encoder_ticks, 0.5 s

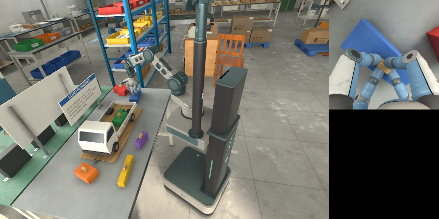R joints 21 -24 42 81 0 56 61, 676 -33 65, 0 0 -100, 54 -84 0, 23, tips 0 -22 155, 13 0 152, 0 21 156, -12 0 153. Torso joints 574. Base. Camera -389 789 848, 53 -59 -61, -79 -61 -8
2287,1772,2528,2975,2047,2688,2739,23,0,-22,155,13,0,152,0,21,156,-12,0,153,574,0,0,2048

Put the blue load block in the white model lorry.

2275,1768,2454,2963,2060,2774,2710,9,0,-2,145,-6,0,140,0,-11,136,9,0,139,574,0,0,2048
